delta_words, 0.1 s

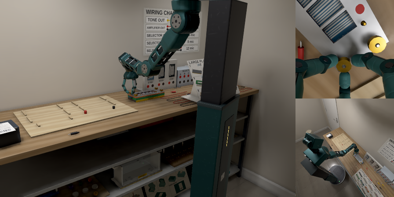R -107 446 1608, 0 100 -1, -49 -1 -87, 25, tips 0 -21 151, 18 10 151, -17 10 151. Base. Camera 503, 1 29 96, 100 -2 0

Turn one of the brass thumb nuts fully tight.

R away 1 ccw 26 open 1t500500502i500500502m500500502 B500500500
